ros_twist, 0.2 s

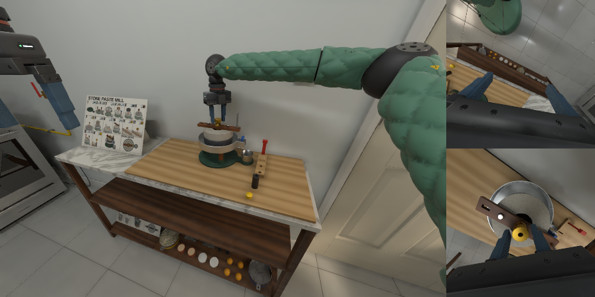R 796 73 213, -1 -1 -100, 50 -86 0, 42. L 376 347 354, 0 0 -100, 0 100 0, 110. Camera 150 10 445, 86 5 -51, 6 -100 0

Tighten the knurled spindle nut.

right_twist: {linear: {x: 0.000, y: 0.000, z: 0.000}, angular: {x: 0.00, y: 0.00, z: 0.52}}
right_gripper: {position: 0.042}
left_twist: {linear: {x: 0.000, y: 0.000, z: 0.000}, angular: {x: 0.00, y: 0.00, z: 0.00}}
left_gripper: {position: 0.110}
